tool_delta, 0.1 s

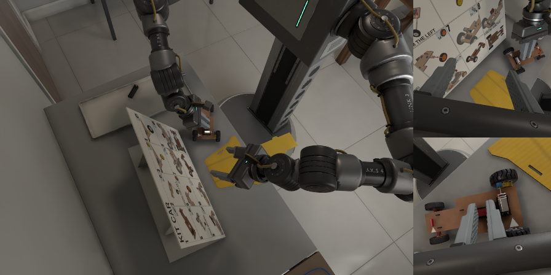R 57 986 529, 55 84 1, 1 0 -100, 14. L 94 797 307, -60 71 38, 54 0 84, 74. Base. Camera 1032, 5 90 43, 100 -6 0

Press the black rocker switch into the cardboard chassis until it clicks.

R496499506500500500495 L500500500 B500500500
